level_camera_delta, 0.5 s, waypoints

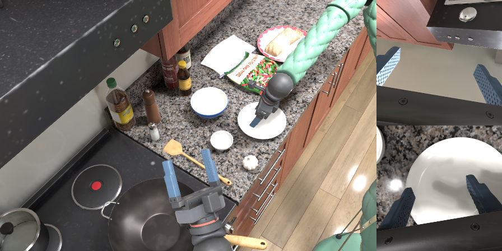R 171 1144 922, -33 93 12, 35 0 94, 77. L -56 664 425, -21 -58 79, -63 -54 -56, 110. Camera 1212, -7 79 61, 100 8 0

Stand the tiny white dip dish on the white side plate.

R477487481500493500531 L502499501
